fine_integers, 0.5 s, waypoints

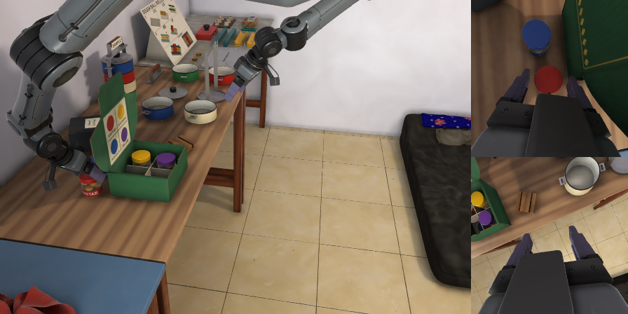R 291 -211 201, 51 11 -85, 21 -98 0, 76. L 456 255 67, 12 -56 -82, -98 -20 0, 76. Base. Camera -506 837 775, 51 -68 -53, -80 -60 0
29071,-21147,20062,-29536,-3145,-8357,7598,45609,25458,6709,20756,-16969,6549,7603,0,0,0

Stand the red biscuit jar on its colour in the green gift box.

29082,-21151,20064,-29534,-3146,-8359,7599,45617,25447,6720,20768,-16970,6543,5501,-7,15,0
